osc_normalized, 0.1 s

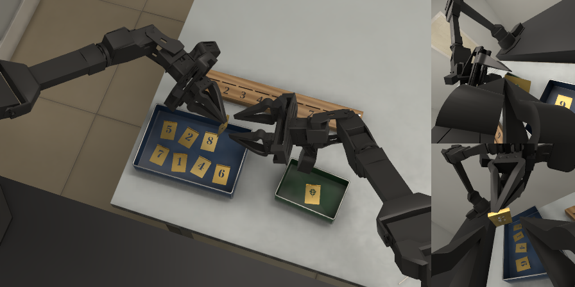R 380 -32 171, -21 95 -23, 93 13 -34, 48. L 384 -1 190, -44 -86 -26, -36 43 -83, 0. Camera -56 -220 1297, 32 18 -93, 33 -94 -7

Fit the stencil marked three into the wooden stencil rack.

[-0.007, 0.036, 0.005, 0.004, -0.004, 0.007, -0.45, 0.000, 0.000, 0.000, 0.000, 0.000, 0.000, 1.00]
